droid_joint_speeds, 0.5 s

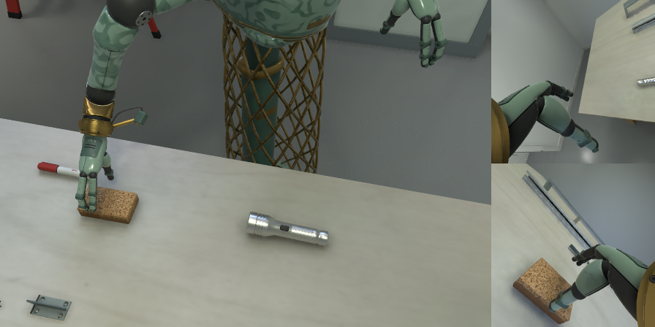R joints 133 68 -62 92 -52 56 30, 179 -578 969, 17 -17 -97, 71 -67 24, 79, tips 13 -7 104, 18 85 106, 3 86 105. L joints 141 4 72 98 102 71 -91, 378 -38 1231, 0 0 -100, -100 0 0, 81, tips 13 10 103, 18 -89 104, 3 -89 105. Torso joints 831. Camera 723 -573 1675, -50 32 -80, 54 84 0

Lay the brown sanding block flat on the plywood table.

[-0.05, 0.39, 0.38, -0.29, -0.04, -0.23, -0.29, 0.26, 0.000, 0.018, 0.001, 0.000, -0.012, 0.001, 0.000, -0.011, 0.000, 0.00, 0.00, 0.00, 0.00, 0.00, 0.00, 0.00, 0.00, 0.000, 0.000, 0.000, 0.000, 0.000, 0.000, 0.000, 0.000, 0.000, 0.000]
